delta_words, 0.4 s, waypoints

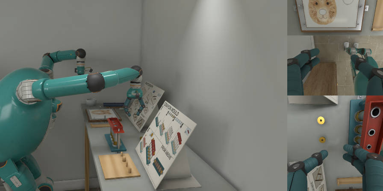R -39 409 1557, -2 100 1, -96 -1 -28, 33, tips 0 -25 144, 12 26 145, -12 25 146. L -433 348 2013, 0 100 0, 21 0 -98, 70, tips 0 44 146, 12 -43 147, -12 -43 147. Camera 1392, 1 19 98, 100 -4 0

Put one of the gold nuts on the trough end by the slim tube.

R right 48 down 59 away 22 tipright 1 open 6t500496502i500501502m500502501 L right 0 tipaway 0t500500500i500500500m500500500
